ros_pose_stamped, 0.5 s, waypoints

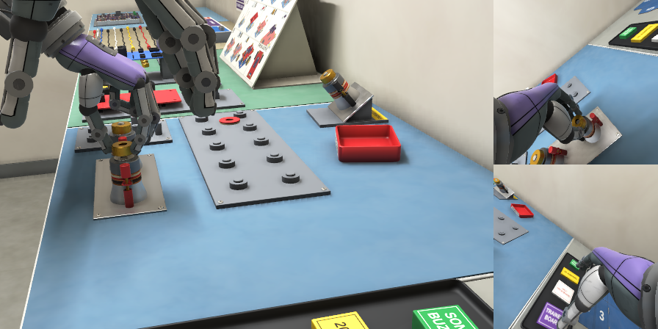R 450 -315 210, 0 0 -100, 100 0 0, 96, tips 15 -12 123, 21 106 124, 4 106 125, -13 107 122. L 456 36 72, 0 -1 -100, -99 13 0, 18, tips 14 -29 124, 24 -64 125, 6 -62 125, -10 -42 56. Base. Camera 457 -709 302, 20 92 -34, 97 -22 -4
right_pose: {position: {x: 0.4502, y: -0.3152, z: 0.2103}, orientation: {x: 0.707, y: 0.707, z: 0.000, w: 0.000}}
right_gripper: {position: 0.0960}
right_thumb: {thumb_x: 0.0149, thumb_y: -0.0120, thumb_z: 0.1231}
right_index: {index_x: 0.0211, index_y: 0.1056, index_z: 0.1242}
right_middle: {middle_x: 0.0039, middle_y: 0.1063, middle_z: 0.1253}
right_ring: {ring_x: -0.0125, ring_y: 0.1067, ring_z: 0.1216}
left_pose: {position: {x: 0.4557, y: 0.0363, z: 0.0724}, orientation: {x: 0.660, y: -0.751, z: 0.001, w: 0.003}}
left_gripper: {position: 0.0184}
left_thumb: {thumb_x: 0.0140, thumb_y: -0.0294, thumb_z: 0.1240}
left_index: {index_x: 0.0238, index_y: -0.0637, index_z: 0.1254}
left_middle: {middle_x: 0.0057, middle_y: -0.0620, middle_z: 0.1252}
left_ring: {ring_x: -0.0100, ring_y: -0.0422, ring_z: 0.0563}
base: {forward: 0.0000, left: 0.0000, turn_left: 0.000}

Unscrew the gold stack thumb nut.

right_pose: {position: {x: 0.4501, y: -0.3157, z: 0.2100}, orientation: {x: 0.707, y: 0.707, z: 0.000, w: 0.000}}
left_pose: {position: {x: 0.4546, y: 0.0346, z: 0.0725}, orientation: {x: 0.957, y: -0.290, z: -0.001, w: 0.001}}
left_gripper: {position: 0.0038}
left_thumb: {thumb_x: 0.0203, thumb_y: -0.0539, thumb_z: 0.1151}
left_index: {index_x: 0.0217, index_y: -0.0501, index_z: 0.1208}
left_middle: {middle_x: 0.0061, middle_y: -0.0505, middle_z: 0.1202}
left_ring: {ring_x: -0.0100, ring_y: -0.0427, ring_z: 0.0557}
base: {forward: 0.0001, left: 0.0000, turn_left: 0.000}
